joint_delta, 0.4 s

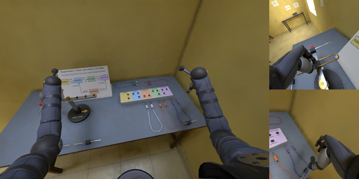R joints 22 35 4 100 2 -104 54, 514 -503 259, 1 1 -100, 42 -91 0, 25, tips 16 19 107, 16 74 107, 6 44 74, -10 41 66, -22 39 59. L joints 43 12 0 67 -26 -90 85, 670 424 229, 31 0 -95, 2 -100 1, 0, tips 15 -36 124, 17 -48 125, 7 -43 71, -10 -40 63, -21 -40 57. Torso joints 881. Base. Head -12 45. Camera 125 -19 755, 69 -14 -71, -21 -98 0

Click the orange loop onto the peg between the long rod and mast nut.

R500500500500500500500501t500500499i501500500m500500500r500500500l500500500 L503498500456505520504501t502483494i503513494m500499496r500499497l500500498 T499 B500500500
